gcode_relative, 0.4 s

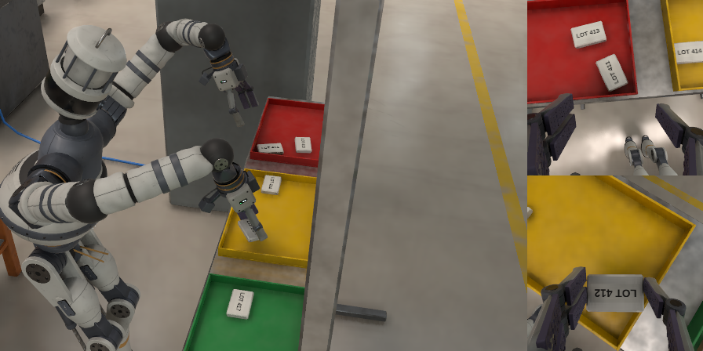R 544 -208 1069, 32 23 -92, 55 -84 -2, 69. L 446 187 1120, 40 -3 -91, -8 -100 0, 95. Camera 706 -1255 1972, -11 80 -59, 99 16 4

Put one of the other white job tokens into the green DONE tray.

T1 G91 G1 X0.2 Y-0.4 Z1.5 A0.0 B0.0 C0.0 S58.0
